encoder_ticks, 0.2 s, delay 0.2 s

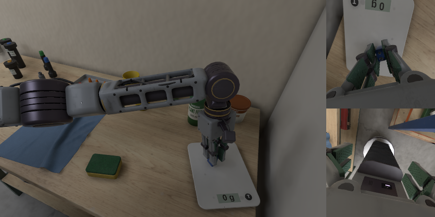R joints 134 16 -87 97 -46 98 -94, 347 68 400, 0 0 -100, 0 -100 0, 112. L joints 75 41 -34 29 52 -95 -62, 709 628 79, 13 -10 -99, -65 -76 -1, 17. Torso joints 316. Camera 703 268 541, -30 70 -65, 92 38 -1
3572,2233,1061,3157,1526,3168,977,112,2903,2518,1665,2375,2636,970,1338,17,316

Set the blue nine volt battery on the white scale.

3572,2234,1061,3157,1526,3168,977,112,2896,2520,1667,2380,2637,974,1339,10,316
